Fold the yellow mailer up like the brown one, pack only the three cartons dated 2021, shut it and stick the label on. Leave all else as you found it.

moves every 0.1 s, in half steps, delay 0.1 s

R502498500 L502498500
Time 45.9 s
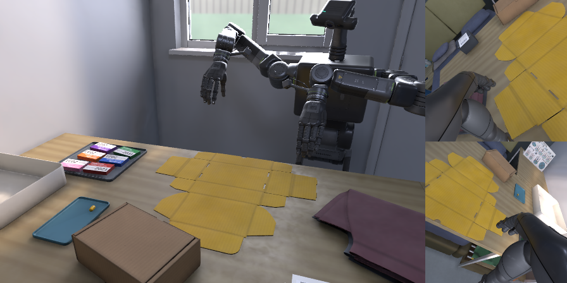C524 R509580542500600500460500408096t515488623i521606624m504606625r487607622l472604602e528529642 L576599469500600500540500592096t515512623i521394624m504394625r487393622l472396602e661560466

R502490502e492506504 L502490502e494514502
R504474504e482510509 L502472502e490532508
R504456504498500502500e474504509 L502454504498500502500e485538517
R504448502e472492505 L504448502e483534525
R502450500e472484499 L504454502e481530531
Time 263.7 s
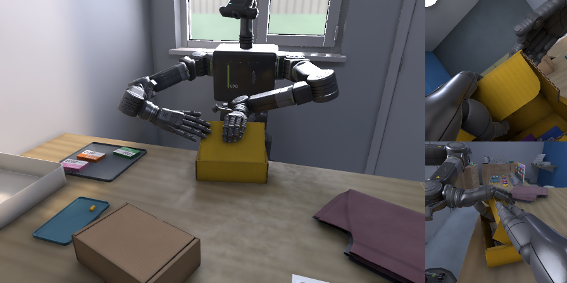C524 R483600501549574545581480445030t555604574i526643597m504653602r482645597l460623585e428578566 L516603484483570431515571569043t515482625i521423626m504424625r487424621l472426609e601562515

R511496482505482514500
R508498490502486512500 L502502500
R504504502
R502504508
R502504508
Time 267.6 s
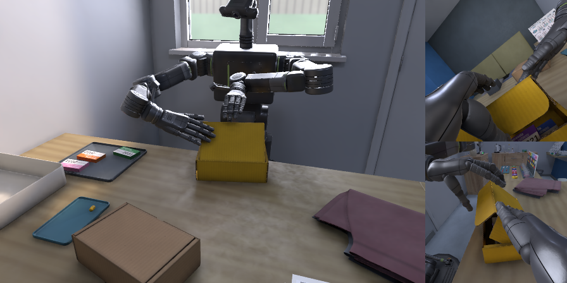C524 R483602499537577552588488454029t555604574i527642599m504653603r482644598l460623585e435575559 L517588500489580441513560579096t515513623i521394624m504394625r487393622l472397603e596553515

Ri500502496 L499472474
Ri501502496 L499490472
Ri501502495 L499504472
R502500502498500500500m499499501 L497514476500500500500
R502502506496500500500m499499501 L499520484
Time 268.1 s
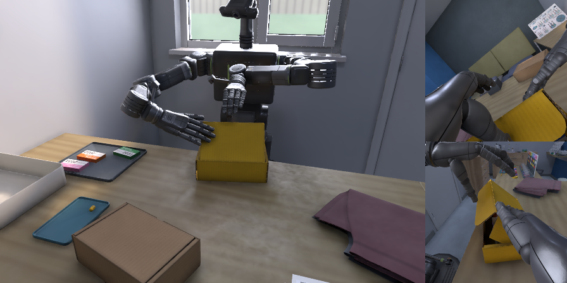C524 R483602499537577552588488454030t555604574i527643597m504653602r482644598l460623585e436575559 L517584494490582443513557581096t515513623i521394624m504394625r487393622l472397603e599552515

R502506508492500502500i499500500 L500522490
R502508510490500502500i499498504 L502522492
R502510510490500502500 L502520490
R502510510490500500500i500500501m500498502 L502520488
R502510510490500502500i500500501e484502513 L502520488t501498501e502506500
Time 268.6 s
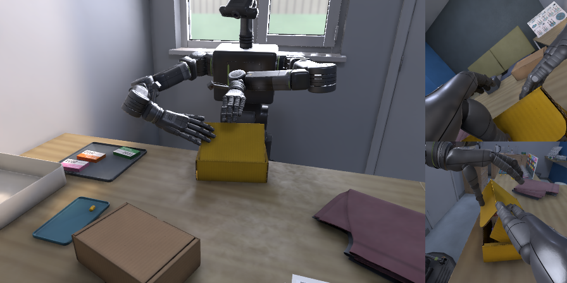C524 R483604500537580546588485455030t555604574i526643597m503654601r482645597l460623585e433576562 L516590491491582444513557581096t515514622i521394624m504394625r487393622l472397603e599555515

R502510510490498502500e486502513 L502518488t501497501
R502510510492498502500i500499501e488502512 L502514488
Ri501500500m501497503 L502510492t500496501
R502502506498500500500i501500499 Lt500495502
Rm502497504r501500501 Lt500494502
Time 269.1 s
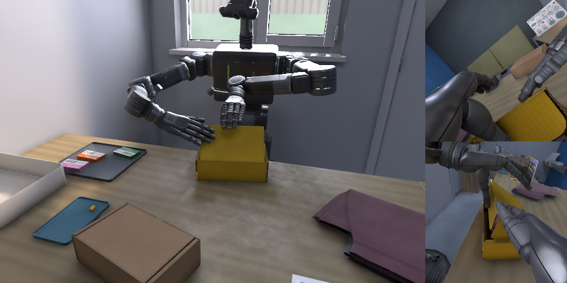C524 R484606501537584540588483456031t555604574i526644597m503654601r482645597l460623585e429577565 L516594488491582444513557581096t515515622i521394624m504394625r487393622l472397603e600557515

Ri500499501m502497504 Lt500494502
hold
R504504504496498502500m502496504r501500500 L502502502t500494502
R504512506488498502500m503496504r500499500 L502508504
R502520508482498503500 L502514506
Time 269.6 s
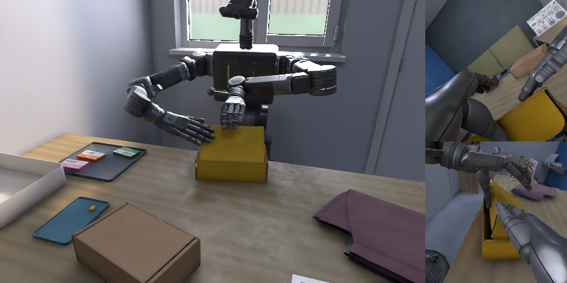C524 R483607501537584539588482455030t555604574i527644597m503654601r483646597l460623585e429578566 L516595488491582444513557581096t515513622i521394624m504394625r487393622l472397603e600557515

R502522508480496503500r500499501 L502516506
R502524508480496503500m502496505r499501499 L502516508500498500500t500496501
R502526508482498505500m502496505r499501498 L502516508t500497500
R502528506480498505500 L502508512t500498500
R502530504476498505500 L505496516t498499500
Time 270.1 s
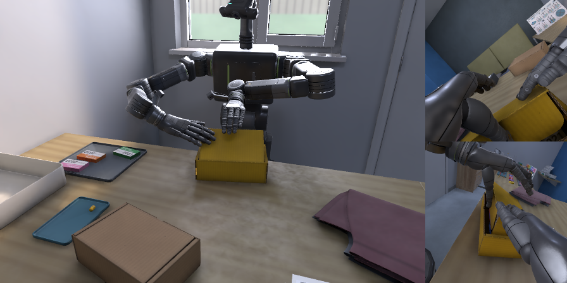C524 R484612502537590525588475459030t555604574i527644596m504654602r483645598l460623585e425581571 L516599490491582444512557581096t515512623i521394624m504394625r487393622l472397603e599560515

R502534504474498505500i499499500r499501498 L507484518t497500500
R502536504472500505500r499501497 L511476518t499502499
R502534500472500505500r499501497 L513470516498500500500t500503499e504480502
R502530498474500505500i500501500m501497503r499501496 L514464511498498500500t501501500e506476502
R502528498476498503500r499502495 L514460509t501498501e508476502
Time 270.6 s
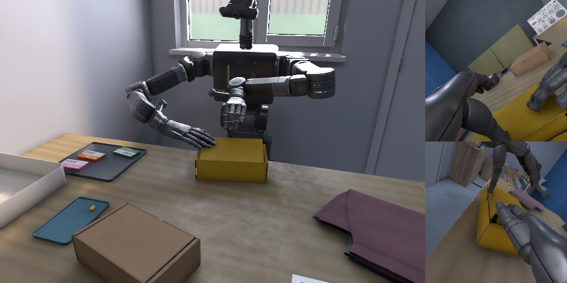C524 R484620501534594502589468466029t555604574i526643597m505652603r483644599l460623585e422587579 L518595493491582443512558581096t514515621i521394624m504394625r487393622l472397603e599557515

R502528498478498503500m500498502r499504494 L516460509498498500500t501497502e510480502
R502520498484500503500r500501500 L514466507e508482502
Ri501500499 L508480506
R502502500498500502500m501497503r501497504
R502500500i501500500
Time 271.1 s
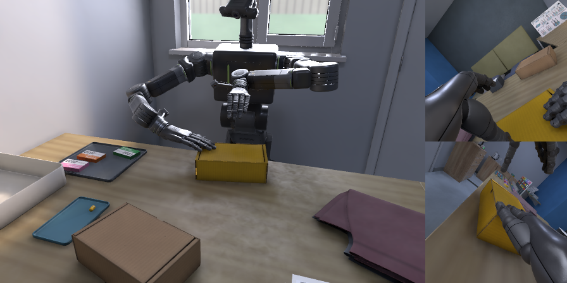C524 R483625500534594490589465471030t555604574i526644597m505653602r482647596l460623585e421589582 L520588495492581442511559580096t515512623i521394624m504394625r487393622l472397603e601554515

hold
R502498502i500500501
R500486502
R498474502m500498503
R496464500m500498503
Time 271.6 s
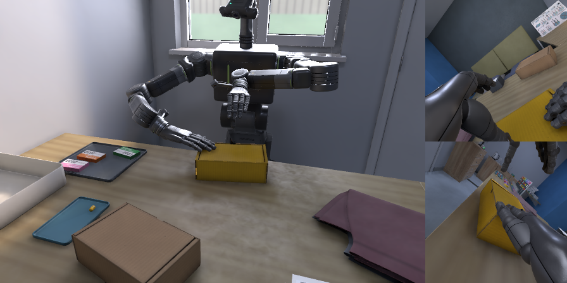C524 R483624500533594490589465471029t555604574i527644597m505651604r483645597l460623585e421589581 L520588495492581442511558580096t515512623i521394624m504394625r487393622l472397603e601554515

R496464502m499501499
R498476502
Rm499502498e496490498
Rm500501498
Rm500501499
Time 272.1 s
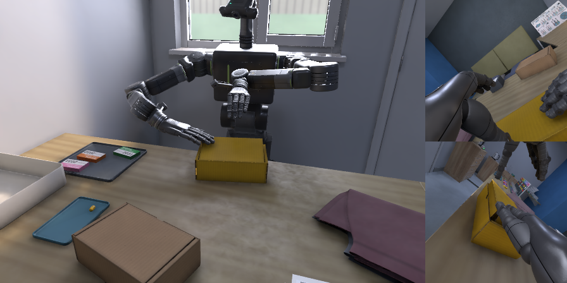C524 R482618500533594490589466471030t555604574i527644597m504653603r483645597l460623585e420586581 L520588495492581442511559580096t515512623i521394624m504394625r487393622l472397603e601554515

hold
hold
hold
R504496500
hold
hold
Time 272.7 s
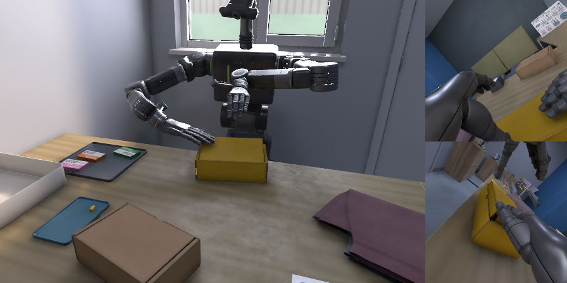C524 R482618500533594490589465471030t555604574i527644597m504654602r483645597l460623585e420586581 L520588495492581442511559580096t515512623i521394624m504394625r487393622l472397603e601554515

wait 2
Lt500503499i500496499m500498500
Lt499511495i500487494m500492496r500495498l499497498
Lt498518489i500484490m500483489r500488493l499494496
Lt502520486i500481486m500482487r500480486l498485489
Lt500514488i500488490m500488490r501485489l498482485
Lt502508493i500492492m500490492
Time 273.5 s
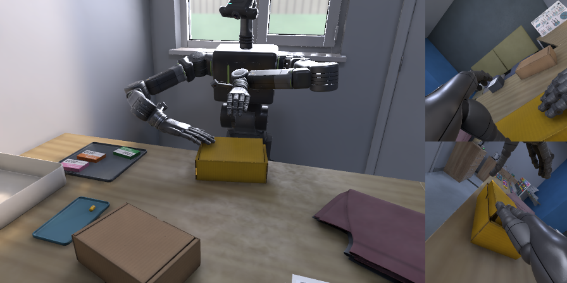C524 R483618500533594490589466471030t555604574i527644597m504654602r483645597l460623585e420586581 L520588495492581442511559580096t515531612i521376613m504377614r487378612l471389597e601554515

Lt498503496i500497496r500493494
Lt500501498m500496497l499495495
R502498502 L504500500502500502500l499496495
R504506504 L508514488514498499500r500499499
R506516504 L511532474528496497500
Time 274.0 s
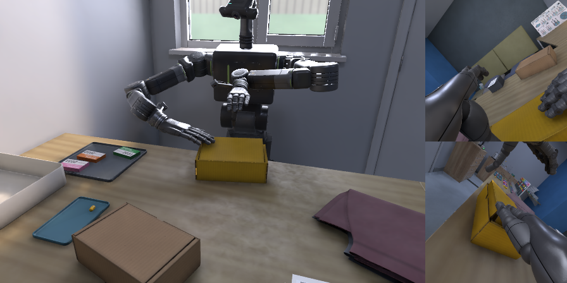C524 R483618500533594490589465471030t555604574i527644597m504654602r483645597l460623585e420586581 L520588495492581442511558581096t515536606i521371607m504370608r488369605l470377586e601554515

R506522502500502500500 L513542465536496497500
R506524502i499497503 L513544463538496497500e526514501
R506524504500502502500i499497503 L515542465538496497500e520510503
R506522504500502502500i499498502m500500499 L515542465538496497500
R504514502i499501498 L513544469538498497500
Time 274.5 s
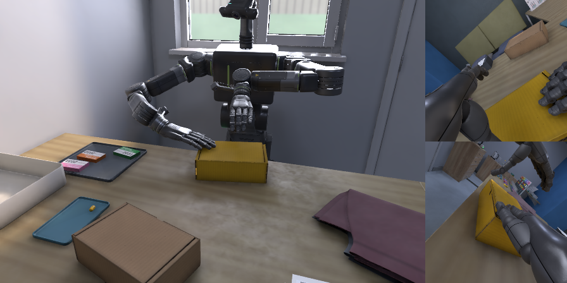C524 R483623500533594490589465470030t555604574i527643598m504654602r483645597l460623585e420588582 L523598488496594467510533594096t515536606i521371607m504370608r488369604l469375583e606558515

Rm500499500 L513548473538498497500
L511548484534498497500
Rm500499502 L510542492530500499500
Ri500499501 L506526500518500499500
R502498502r499498502
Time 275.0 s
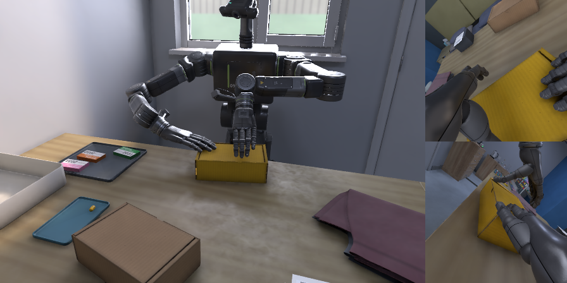C524 R484625500533594489589465470031t555604574i526644596m505655600r483646596l460623585e420589582 L526610483499600497509503600096t515536606i521371607m504370608r488369604l469375583e608563516

Rm500497503
hold
Rm500497503r500498503
R502498502500500504500 L502502502t500495506i500505505m500506505r500506505l502505506
R500498504502500508500m500497504 L502510502t500489509i500511509m500511509r500512509l503509510
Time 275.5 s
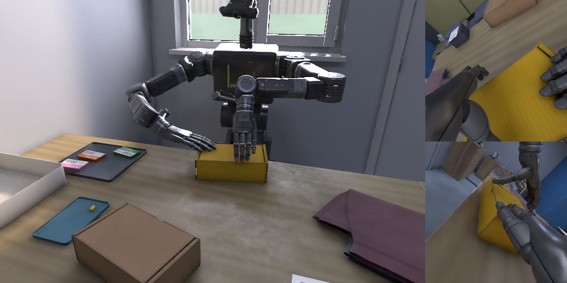C524 R484625500533594489589465470030t555604574i526643596m504654601r482645597l460623585e420589582 L526612483500600500509500600096t515536606i521371607m504370608r488369605l469375583e608563516

R498496504504500510500 L502516504t500495505i500501501m500501500r500506505l502504505
R498496506504500512500m500497504r500499502 L502518504t500501499i500501501m500501501r500501501l500501501
R498498506504500512500 L502518504t500499501i500504503m500501500r500503502l500502502e500504500
R498498506505500514500m500496505r500499501 Li499500500m500500501
R500498506504500512500i501499502 L502508502t500496502i500501500r500501501l501502502
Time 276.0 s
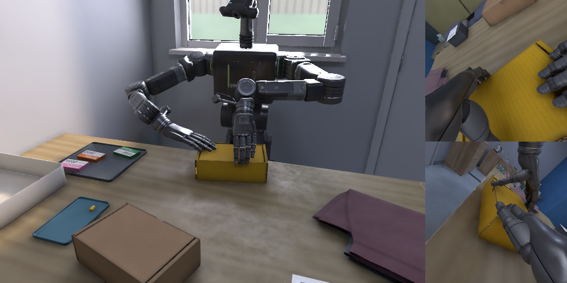C524 R483624501527596490590471469031t555604574i526643596m504655600r482646597l460623585e420587582 L526614484500600500509500600096t515534609i521375612m504374612r488375610l471382591e608565516

Lt500495503i500502501m500501500r500502501
Rm501496505r501498502 Li500504502m500502500
Ri501500501r501497503 Lt500493504i500503502
Rm502496505
Rr501497503
Ri500500499r501497504
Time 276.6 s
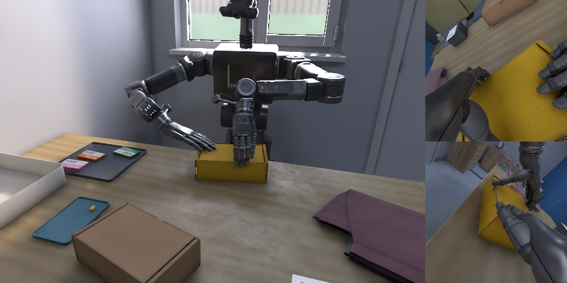C524 R483623501525596491591474468031t555604574i527644596m503655600r482646596l460623585e420586581 L526614484500600500509500600096t515534608i521374611m504374612r487375610l472383592e608564516

Ri500499500m502495505
Ri500500499
Ri500499501
Rm502493507r501497503
Lt501493505m500501500
Rm502492508
Rr501497503 L502498500500500500500
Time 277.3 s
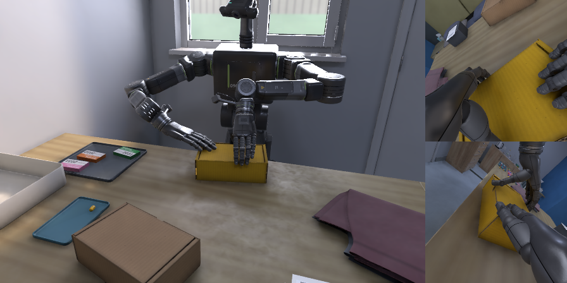C524 R483623501525596491591473468030t555604574i527643597m504654600r482645597l460623585e420585582 L526614484500600500509500600096t515534608i521374611m504373612r487375610l472383592e608564516

Ri499500501
Rm502492508r501497503
R500506504i499500500 Lt500496503i500504502m500502501r500502501
Ri500500499m502492509 L502498502500500500500
Ri500498501r501497504
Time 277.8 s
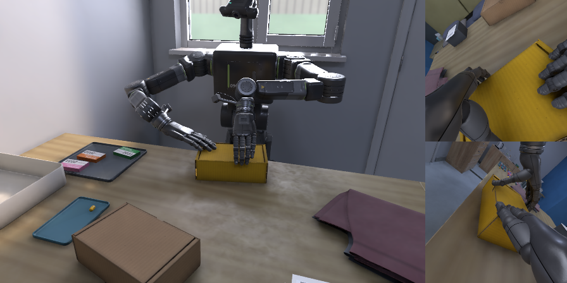C524 R483623501525596491591473468030t555604574i526644597m504654601r482644598l460623585e420585581 L526614484500600501509499600096t515533609i521375611m504374612r487375610l472383592e608564516

Ri501500500 Lt500495503m500502501
hold
Ri500501500r500497503
Lt500497502i500502501r500501500l500499499
Lt500501500i500499499m500499499r500498498l499496496
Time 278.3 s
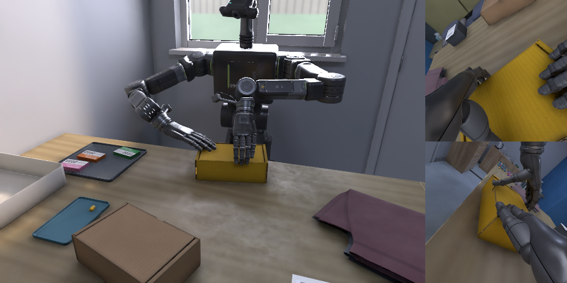C524 R483623501525596490591473468030t555604574i527644597m505654601r483644598l460623585e420586582 L526614484500600502509498600096t515532610i521375611m504374612r487375610l472383592e608564516

Ri500501499 Lt500504497i500496497m500496497r500496496l498493493
Ri500501498r500498502 Lt500504496i500496496m500496496r500496496l498494493
Lt500504496i500496497m500496497r500496496l499496495
Lt500502498i500498498m500498498l499497496
Ri500500499 L502494502496500500500m500499500
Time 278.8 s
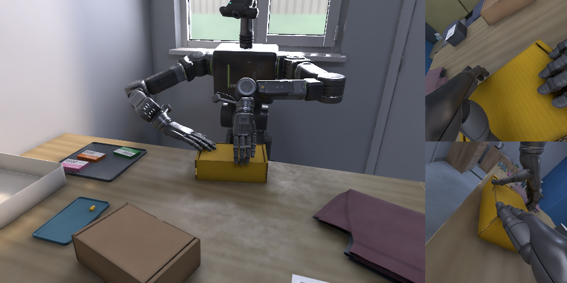C524 R483623501525596490591473468030t555604574i527643597m505654601r483644598l460623585e419586582 L526614484500600502509498600096t515536606i521371607m504370608r487371606l470378587e608564516

Rm501492509 L502486504492500500500
R500502504502498502500 L502476504492500500500
R500494502502498500500 L502468504492500500500
R498486502500498496500i501502497 L500464504494500500500
R500478500500500494500i501503496r500501500 L500462504494500502500
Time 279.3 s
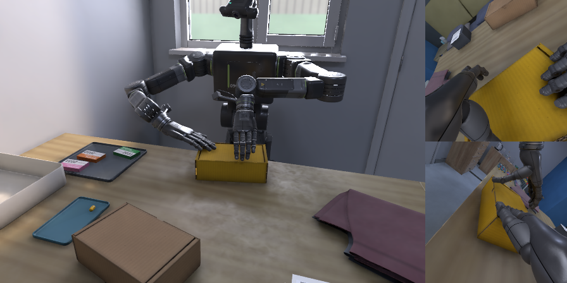C524 R483622501527596491591472468028t555604574i526641600m505651605r483643599l460623585e419586582 L526610484500600496509504600096t515537606i521370607m504369608r487370604l470377586e608562516

R500474498498500494500m501493506r500502498 L500472504494500502500
R502474498498500492500i500503496m500501498
R502480498498500494500m499505494r500502497
Rm499508491r500503497
Rm499506494r500503497 L502498502
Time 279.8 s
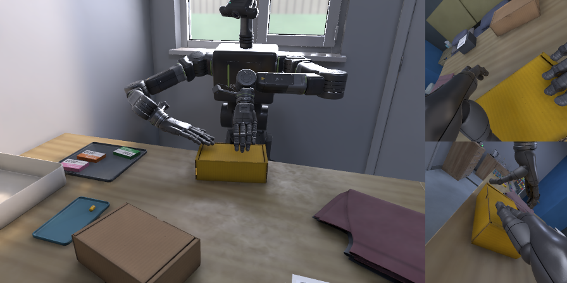C524 R483618500532594489589466469027t555604574i527642599m505649607r483643600l460623585e419586582 L526605484499600493509507599096t515537606i521370607m504369608r487370604l470377586e609560516

Rr500502497
Rr500502498
Li500500501
Rr499501498 Lt500497503i500504504m500502501
Rr499502498 Lt501490509i500511510m500508506r500504504l499499499
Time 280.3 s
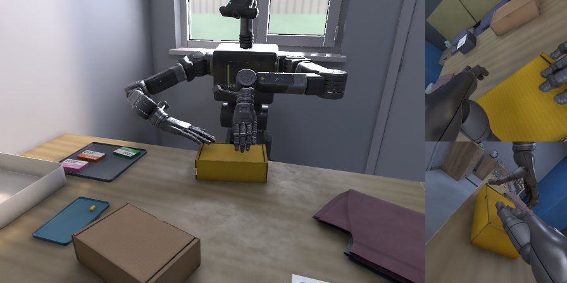C524 R483617500532594489589466469029t555604574i526642599m505653602r483645598l460623585e419586582 L526605484499600493509507599096t515537606i521370607m504369608r487370604l470377586e609560516

Lt501483514i500518514m500514512r500508508l500505505
Rr500501498 Lt499480513i500520513m500516512r500518514l500509510
Rr500502498 Lt501484509m500517511r500519513l502517515
Lt500491504m500512506l502514511
Rr500502497 Lt500496502r500508504l502509507
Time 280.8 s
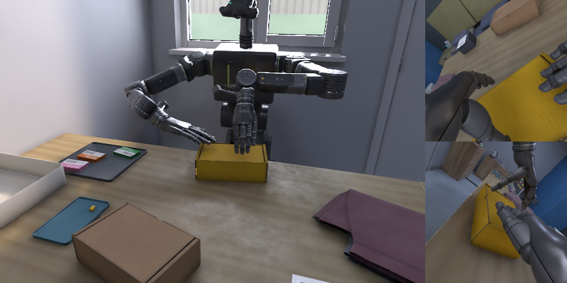C524 R483618500532594489589466469029t555604574i526642599m505653602r482644599l460623585e419586582 L526605484499600493509507599096t515517621i521391623m504386622r487385617l470386595e609560516

Rr500502498 Lm500503501
R500496502r500502498 L506490500t499496501i500509502m500505501r500506501l500503502
R492492504r500501498 L522462497t499491502i500514502m500510501r500510500l500507504
R486488505r500502497 L542434490496498500500t500486501i500516501m500513500r500513500l500509505e538462509
R482488505r500499500 L567434475490498500500t500486501i500512500m500512500r500512500l501508504
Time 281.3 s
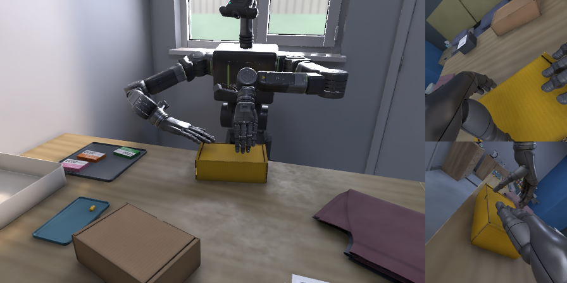C524 R482617500532594489589466469029t555604574i526642599m505653602r482646597l460623585e419586582 L527603484499600493509507599095t515509624i521401625m504397625r487397622l472397603e610559516

R482488505 L585454461482496501500t500489500i500511500m500511500r500513500l501509504
R482488505 L596476448478496501500t500489500i500512500m500512500r500513500l500510503
R484488503 L598484442474496499500t500489500i500512500m500512500r500512500l500511502
R482488503 L600490440472496499500t500490500i500512500m500512500r500512500l500511501e581508535
R482488505 L598490440472496501500t500491500i500505500m500512500r500512500l500511500e578508539
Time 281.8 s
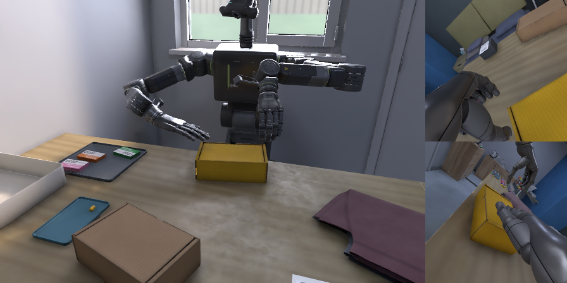C524 R478615501532594489589466469029t555604574i526642599m504653602r482645597l460623585e418584584 L547592473499598478506522597056t515490625i521421625m504417625r487418621l472413609e627556521

R480488505 L600490440472494501500t500491500i500505500m500505500r500505500l500511500e574512541
R482486505 L600490440472494501500t500492500i500503500m500505500r500505500l500503500e568516543
R482488505 L600492440472496501500t500497500m500503500r500502500l500504500e562518544
R482488505 L598492440472496501500m500502500e556516544
R480490505 L598492440474496501500t500493498i500504499m500503499e550516542
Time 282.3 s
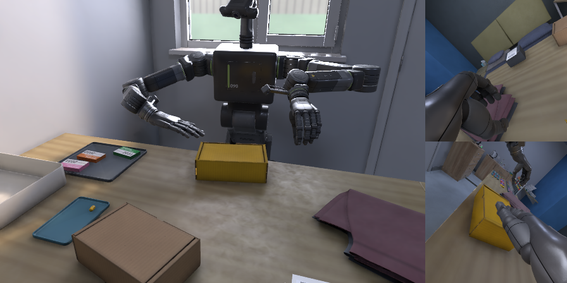C524 R473612502532594489589466469029t555604574i526642599m504653602r482645597l460623585e416583586 L571590457500590456502544590034t515478625i521430626m504428625r487429621l472425610e645559532

R480488505 L598490440472494501500t500498500i500501500m500501500e542516538
R480488505 L598492440472494501500t500499500i500499500e535516535
R482488505 L596492440472496501500i500498500
R482488505 L598492440472496501500i500499500
R482490505 L590492446474496501500
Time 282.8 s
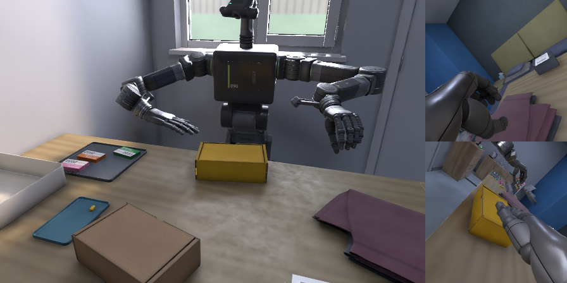C524 R468610502532594489589466469029t555604574i526642599m504653602r482645597l460623585e415582587 L595588441501578437498563578031t515476624i521430625m504430625r487429621l472428609e655562541

R488492502 L557494468484496499500
L522494487
L500496500498500500500
hold
hold
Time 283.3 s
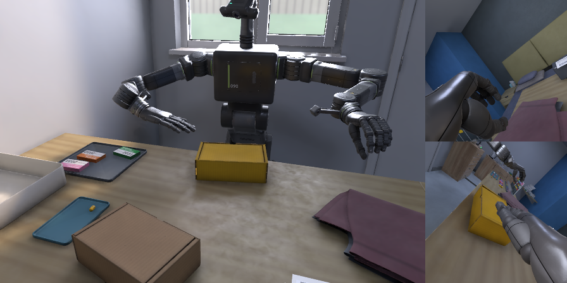C524 R466609503532594489589466469029t555604574i526642599m504653602r482645597l460623585e415581587 L607587433502570428497572570031t515476625i521430625m504430625r487429621l472428609e658565544

hold
hold
hold
L498496502
R498498504
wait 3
